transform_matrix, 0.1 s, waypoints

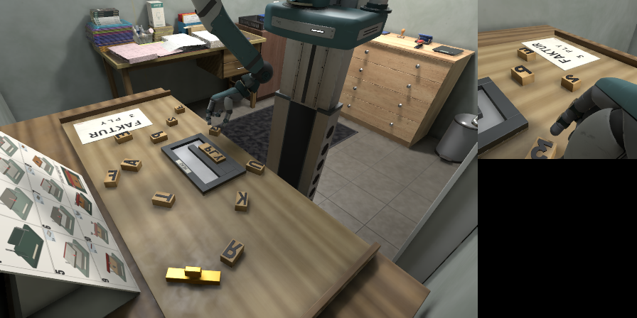R 328 -123 52, 55 20 -81, 35 -94 1, 21, tips 15 20 125, 15 70 126, 7 44 74. Camera 894 470 534, -60 -51 -62, -67 74 4
matrix: 0.757 0.351 0.551 0.328 0.287 -0.937 0.202 -0.123 0.587 0.005 -0.810 0.052; gripper: 0.021; thumb: 0.015 0.020 0.125; index: 0.015 0.070 0.126; middle: 0.007 0.044 0.074

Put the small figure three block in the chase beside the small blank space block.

matrix: 0.750 0.375 0.546 0.335 0.307 -0.927 0.216 -0.120 0.587 0.005 -0.810 0.039; gripper: 0.004; thumb: 0.015 0.025 0.125; index: 0.015 0.062 0.126
